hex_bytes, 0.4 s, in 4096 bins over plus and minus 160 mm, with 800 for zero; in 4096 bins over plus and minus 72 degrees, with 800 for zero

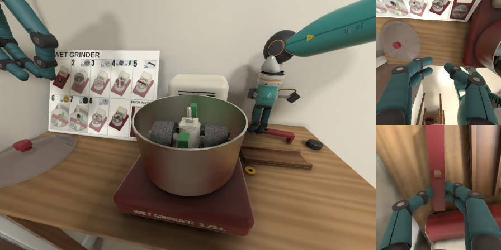R 230 237 365, 0 100 0, -33 0 -94, 17, tips 0 -17 145, 12 17 146, -12 17 146. L -257 32 230, 0 100 1, 99 0 -17, 22, tips 0 20 146, 12 -19 147, -12 -19 146. Base. Head -2 32. Camera 276, 0 53 85, 100 0 0

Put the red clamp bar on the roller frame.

8017F249A800800800FA5800800800800800800800800800800800800800800800D3E800800800800800800800800800800800800800800
